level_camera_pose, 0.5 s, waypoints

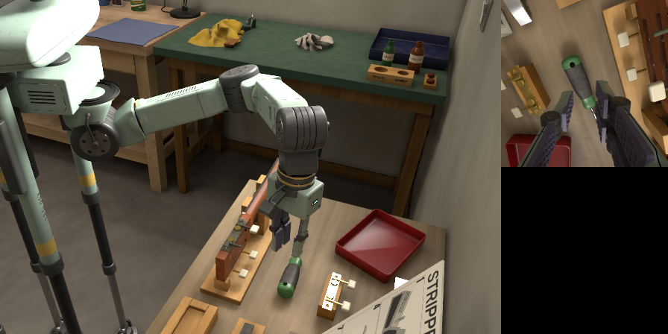R 88 584 602, 0 100 -1, -75 1 66, 26. Base. Camera 689, 1 57 82, 100 -3 0
R522646400500600499425501566026 B500500500

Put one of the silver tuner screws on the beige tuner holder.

R509634409500600500503500600019
